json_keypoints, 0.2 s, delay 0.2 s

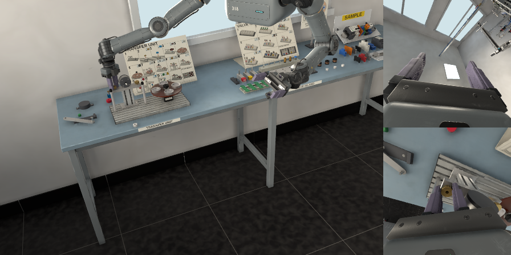R 473 -643 979, 0 1 -100, -100 -5 0, 26. L 423 290 1199, 96 -6 28, 18 90 -40, 94. Base. Camera 1555 944 1871, -61 -58 -55, -64 76 -9
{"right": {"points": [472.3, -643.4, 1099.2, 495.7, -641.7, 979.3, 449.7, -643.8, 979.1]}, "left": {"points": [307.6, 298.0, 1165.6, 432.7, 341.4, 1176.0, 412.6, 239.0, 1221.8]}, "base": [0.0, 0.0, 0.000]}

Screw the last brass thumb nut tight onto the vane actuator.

{"right": {"points": [471.9, -643.6, 1099.2, 502.7, -641.7, 979.3, 441.8, -644.5, 979.1]}, "left": {"points": [307.7, 297.7, 1165.6, 432.8, 341.2, 1175.9, 412.6, 238.8, 1221.8]}, "base": [0.1, -0.2, 0.000]}
